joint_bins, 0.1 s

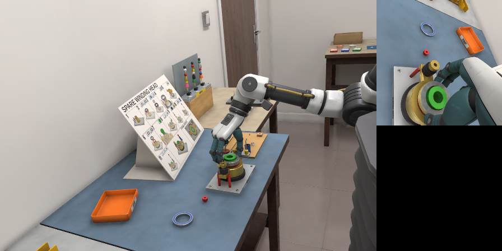R joints 12 29 97 55 -81 -43, 466 -310 80, 0 0 -100, 67 75 0, 53, tips 15 13 124, 24 81 126, 6 81 125, -10 41 57, -22 41 52. Torso joints 440. Base. Camera 249 582 567, 33 -87 -37, -94 -31 -13

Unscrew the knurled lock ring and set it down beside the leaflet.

128 128 128 128 127 128 103 128 128 128 128 128 128 128 128 128 128 128 128 128 128 128 128 128 128 128
